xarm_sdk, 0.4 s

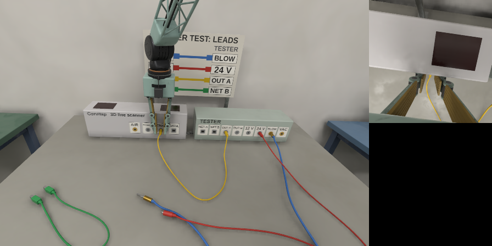R 478 -785 75, 0 0 -100, -100 0 0, 30. Camera 411 -67 507, -5 -87 -49, -100 3 5
arm.set_servo_cartesian([477.9, -784.9, 74.9, 179.9, 0.0, -89.9])
arm.set_gripper_position(144)

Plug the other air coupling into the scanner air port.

arm.set_servo_cartesian([482.0, -702.0, 109.0, 180.0, 0.2, -82.0])
arm.set_gripper_position(192)
